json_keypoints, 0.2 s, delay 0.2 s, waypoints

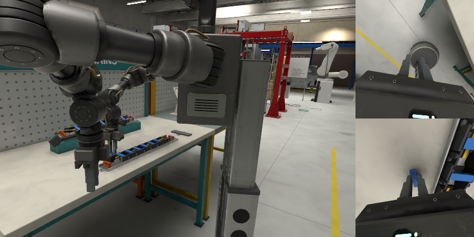R 484 -227 22, 0 -1 -100, -98 19 0, 14. L 353 300 146, 0 0 -100, 12 -99 0, 22. Base. Camera 96 847 476, 5 -97 -23, -100 -6 4
{"right": {"points": [483.4, -225.9, 142.4, 500.2, -229.8, 22.4, 467.1, -223.3, 22.3]}, "left": {"points": [352.1, 300.0, 265.5, 355.2, 278.8, 145.6, 350.2, 320.9, 145.5]}, "base": [0.0, 0.0, 0.000]}

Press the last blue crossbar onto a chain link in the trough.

{"right": {"points": [443.7, -262.0, 192.3, 453.8, -261.7, 72.4, 433.8, -262.5, 72.3]}, "left": {"points": [351.8, 299.9, 265.7, 354.6, 278.8, 145.7, 350.2, 321.0, 145.6]}, "base": [-0.1, 0.0, 0.001]}
